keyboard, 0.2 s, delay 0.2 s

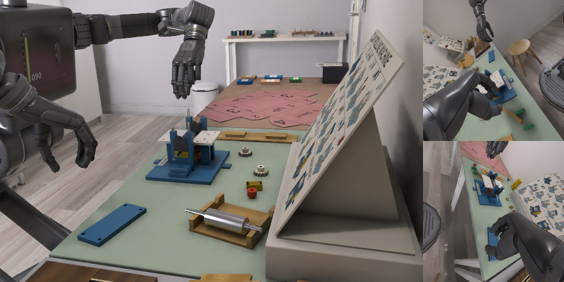R -284 280 689, 0 100 0, 83 0 56, 30, tips 15 25 125, 21 69 126, 4 69 125, -13 70 121, -28 72 110. L -86 243 1057, -3 100 -5, 27 6 96, 32, tips 15 -22 125, 24 -69 126, 6 -69 126, -10 -40 66, -22 -39 59. Base. Camera 402, -2 34 94, 100 5 0

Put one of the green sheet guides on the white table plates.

R> x1 L> a1 f36 w4 x18 thumb 0 -5 -2 index 0 1 0 middle 0 3 -1 ring 0 0 -1
